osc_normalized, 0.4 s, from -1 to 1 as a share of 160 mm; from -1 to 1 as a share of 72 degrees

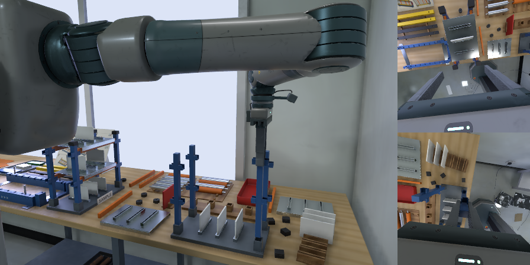R 442 -518 1116, 0 -1 -100, -100 1 0, 22. L 498 341 1310, 0 0 -100, 0 -100 0, 128. Base. Camera -381 -622 1342, 92 35 -17, 35 -94 0

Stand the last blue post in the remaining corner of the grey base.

[0.002, -0.004, -0.029, 0.000, 0.000, 0.000, 1.00, -0.003, 0.000, 0.001, 0.000, 0.000, 0.000, -1.00, 0.000, 0.000, 0.000]
